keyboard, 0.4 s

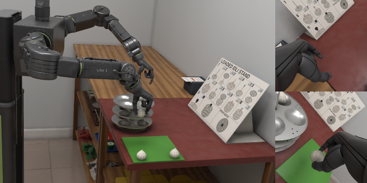R 69 567 1363, 0 100 -1, 91 0 42, 18, tips 13 17 105, 13 58 105, 6 37 56, -9 35 50, -18 34 45. L 96 598 1849, -3 97 -24, -100 0 10, 27, tips 13 -12 104, 13 -66 105, 5 -36 63, -8 -34 56, -18 -33 50. Base. Camera 703, 3 33 94, 100 -9 0

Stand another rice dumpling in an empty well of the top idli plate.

R> a39 f5 w78 e7 x15 thumb 1 2 0 ring 0 0 -1
